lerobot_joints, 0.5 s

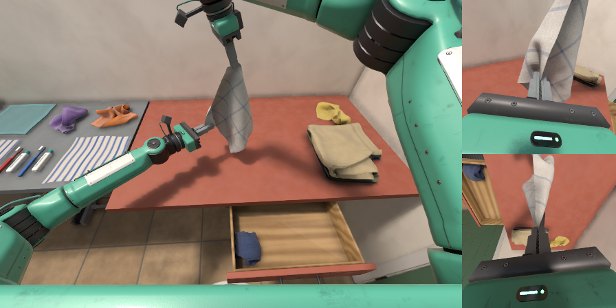R joints 114 2 -98 58 100 -107 -54, 682 -8 1221, 9 -28 -96, 95 30 0, 2. L joints 43 43 -59 101 138 -5 -81, 676 80 994, 61 -80 1, -80 -61 1, 2. Torso joints 654. Base. Head 0 48. Camera 135 2 1443, 67 0 -75, 0 -100 0
{"right_j1.pos": 113.6, "right_j2.pos": 2.1, "right_j3.pos": -97.8, "right_j4.pos": 58.4, "right_j5.pos": 99.7, "right_j6.pos": -107.0, "right_j7.pos": -54.3, "right_grip.pos": 2, "left_j1.pos": 43.0, "left_j2.pos": 42.7, "left_j3.pos": -59.1, "left_j4.pos": 100.5, "left_j5.pos": 138.4, "left_j6.pos": -4.7, "left_j7.pos": -80.9, "left_grip.pos": 2, "t1.pos": 654.3, "forward.pos": 0.0, "left.pos": 0.0, "turn_left.pos": 0.0, "pan.pos": -0.1, "tilt.pos": 48.1}

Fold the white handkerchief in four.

{"right_j1.pos": 112.3, "right_j2.pos": 9.5, "right_j3.pos": -94.1, "right_j4.pos": 66.2, "right_j5.pos": 103.5, "right_j6.pos": -104.5, "right_j7.pos": -48.8, "right_grip.pos": 5, "left_j1.pos": 45.0, "left_j2.pos": 44.3, "left_j3.pos": -54.9, "left_j4.pos": 95.6, "left_j5.pos": 138.9, "left_j6.pos": -29.2, "left_j7.pos": -79.3, "left_grip.pos": 0, "t1.pos": 655.0, "forward.pos": 0.1, "left.pos": 0.0, "turn_left.pos": 0.0, "pan.pos": -0.2, "tilt.pos": 48.1}
